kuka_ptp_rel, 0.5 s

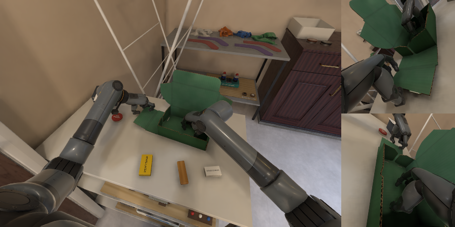R joints 41 18 -47 88 41 -63 2, 587 68 819, 1 0 -100, 57 82 1, 30, tips 16 14 124, 26 76 125, 6 44 75, -13 40 66. L joints 21 32 4 83 68 -73 -59, 637 323 829, 24 -11 -97, -54 81 -22, 28, tips 14 -15 109, 27 -75 109, 6 -44 75, -13 -40 67. Torso joints 626. Base. Head 17 45. Camera 124 25 1384, 68 21 -70, 29 -96 0

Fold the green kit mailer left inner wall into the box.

R: PTP_REL {A1 0.13, A2 -0.15, A3 -0.07, A4 -0.21, A5 -0.04, A6 -0.01, A7 0.05}
R: GRIP(26.9)
R: SET_thumb({thumb_x 1.1, thumb_y 0.8, thumb_z -0.1})
R: SET_index({index_x 1.0, index_y 1.4, index_z -0.4})
L: PTP_REL {A1 0.05, A2 -0.10, A3 -0.94, A4 6.11, A5 -1.84, A6 -1.64, A7 6.65}
L: GRIP(22.4)
L: SET_thumb({thumb_x 2.0, thumb_y -2.0, thumb_z -1.1})
SET_base({forward 0.0, left 0.0, turn_left -0.07})
